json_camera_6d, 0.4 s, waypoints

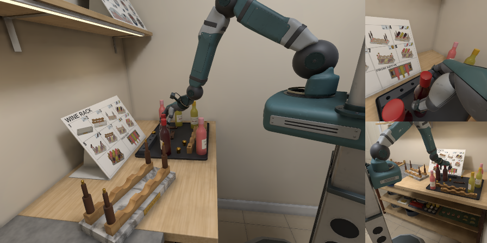R -95 8 938, -47 88 10, -36 -30 88, 63, tips 15 8 125, 21 86 125, 4 85 125. Base. Camera 462, -4 -94 -34
{"arm": {"position": [-0.095, 0.008, 0.938], "rotation": [-0.805, -0.378, -0.457, -0.363, -0.296, 0.884], "gripper": 0.063, "thumb": [0.015, 0.008, 0.125], "index": [0.021, 0.086, 0.125], "middle": [0.004, 0.085, 0.125]}, "base": [0.000, 0.000, 0.000]}

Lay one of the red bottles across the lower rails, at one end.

{"arm": {"position": [-0.092, 0.077, 0.964], "rotation": [-0.805, -0.379, -0.457, -0.361, -0.298, 0.884], "gripper": 0.063, "thumb": [0.015, 0.008, 0.124], "index": [0.021, 0.086, 0.125], "middle": [0.004, 0.085, 0.125]}, "base": [0.000, 0.000, 0.000]}
